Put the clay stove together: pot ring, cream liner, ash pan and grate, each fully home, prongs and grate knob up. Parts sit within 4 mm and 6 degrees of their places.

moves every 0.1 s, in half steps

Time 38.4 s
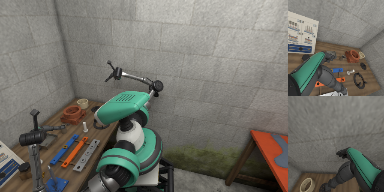C531 R433632538433568530541500591096t515488623i521606624m504606625r487607622l472604602e531635515 L384645397529553580595472483096t515512623i521394624m504394625r487393622l472396602e419683311

hold
R503494499e503492497 L503494499
R504482500e510474491 L504482500e504482500
R504466500499500502500e515454489 L504464500499500502500e511466500
R507454499e515438491 L504452500e515452500
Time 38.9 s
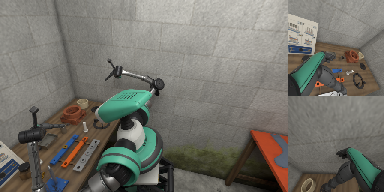C531 R434627538432568529541501591096t515488623i521606624m504606625r487607622l472604602e533630513 L385640397529553580595473483096t515512623i521394624m504394625r487393622l472396602e420679311

R505444498e513432495 L504444500e516444502
R503444499502500501500e510432496 L503444499500500500500e516444502
R500452500e507436499 L500452500e516448502
R497454501e507438499 L498454499e517450501
R498454499e506440500 L500456500e516452502
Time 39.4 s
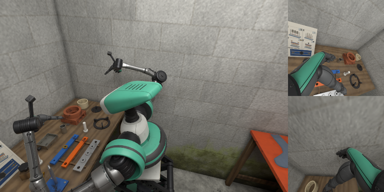C531 R434614538432567530541500591096t515488623i521606624m504606625r487607622l472604602e535613512 L385627397529553580595473483096t515512623i521394624m504394625r487393622l472396602e424665311

R500456500e506442500 L500456500e514452502
R500458500e504444500 L500458500e514452502
R500462500e504446502 L499462502e515456500
R498460499e504446502 L497460501e514454502
R498458499e502444501 L498460499e514454503
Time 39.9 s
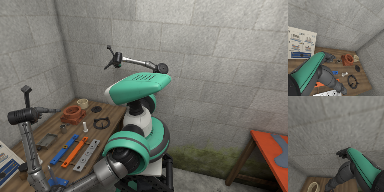C531 R434603538432567530541501591096t515488623i521606624m504606625r487607622l472604602e536599512 L385616397529553580595473483096t515512623i521394624m504394625r487393622l472396602e427653312

R497456501e503442499 L498458499e512454503
R497458501e501442498 L498458499e511456505
R497464501e503444499 L497464501e511458505
R496474498499500497500e503448499 L497474501501500498500e514466502
R496488498e501464498 L497488501e510482502
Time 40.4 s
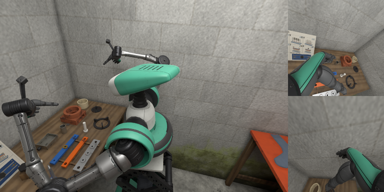C531 R434595538433568530541500591096t515488623i521606624m504606625r487607622l472604602e537584512 L384608397529553580595473483096t515512623i521394624m504394625r487393622l472396602e430642313

Re501486498
L498502499
hold
hold
hold
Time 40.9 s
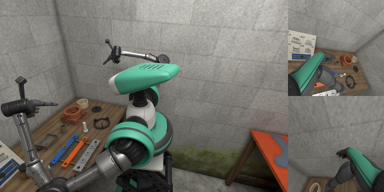C531 R433595538433568530541500591096t515488623i521606624m504606625r487607622l472604602e537582512 L384608397530552580595472483096t515512623i521394624m504394625r487393622l472396602e431642313

R501496498
R496492494501498503500
R491486485503494503500
R485476472504492506500
R479468461503490508500e487498505
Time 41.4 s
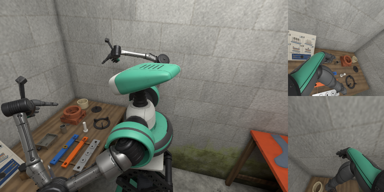C531 R431591534430565528538500593096t515488623i521606624m504606625r487607622l472604602e536582512 L384608397530553580595472483096t515512623i521394624m504394625r487393622l472396602e431641313

R477460451504486510500e484500508
R474454442506482511500e481502509
R476448432507480514500e479500509
R477444424506480518500e477502510
R481436419505478519500e476504512
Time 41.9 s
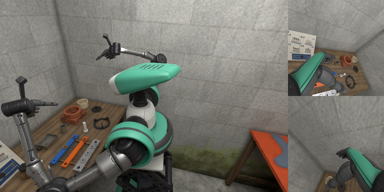C531 R424578517419555520523498597096t515488623i521606624m504606625r487607622l472604602e531581514 L384608397530553580595472483096t515512623i521394624m504394625r487393622l472396602e431641313

R488434413504476521500e475506514
R498430410503474523500e475508514
R509428411503472525500e476512516
R519428413502472527500e474516515
R528428416501474529500e476516516
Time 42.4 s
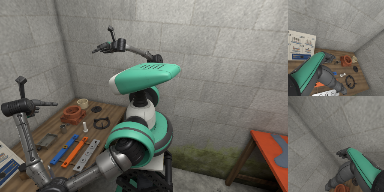C531 R425560495407537503502498600096t515488623i521606624m504606625r487607622l472604602e525583517 L384608397530553580595472483096t515512623i521394624m504394625r487393622l472396602e431641313

R538430423499474528500e476518516
R548430431497476529500e479518515
R557434441496476531500e481522514
R564438450496478531500e483524515
R568442461494480530500e485524515
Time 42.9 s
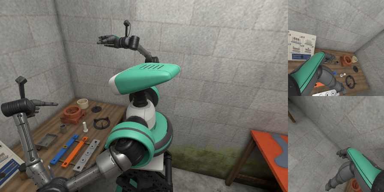C531 R438542478402511484483498599096t515488623i521606624m504606625r487607622l472604602e520587521 L384608397530552580595472483096t515512623i521394624m504394625r487393622l472396602e431641313

R570448471493482527500e488524513
R571454480493484527500e491524511
R571460486494488526500e493524512
R568464493495490524500e494520508
R562472497493490521500e496522509
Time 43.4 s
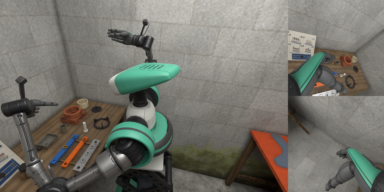C531 R454531474404490474474499596096t515488623i521606624m504606625r487607622l472604602e517593523 L384608397530552580595472483096t515512623i521394624m504394625r487393622l472396602e431641313

R556476499494492519500e497518507
R548480500496494516500e500514506
R540486502497496514500e500512504
R530490501498496510500e498510504
R519494501497498507500
